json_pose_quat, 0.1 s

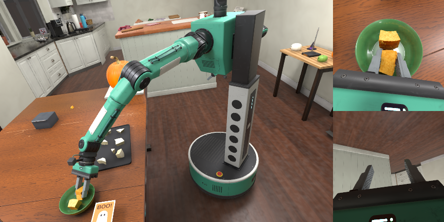R 370 -452 721, 71 0 -71, 0 100 0, 70. L 155 1018 810, -25 63 -74, 95 29 -8, 30. Base. Camera -505 1088 1489, 60 -59 -54, -75 -65 -12
{"right": {"position": [0.370, -0.452, 0.721], "rotation": [0.382, -0.001, 0.924, -0.001], "gripper": 0.070}, "left": {"position": [0.155, 1.018, 0.810], "rotation": [0.312, -0.568, -0.739, -0.186], "gripper": 0.030}, "base": [0.000, 0.000, 0.000]}

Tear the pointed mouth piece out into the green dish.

{"left": {"position": [0.155, 1.018, 0.804], "gripper": 0.027}}
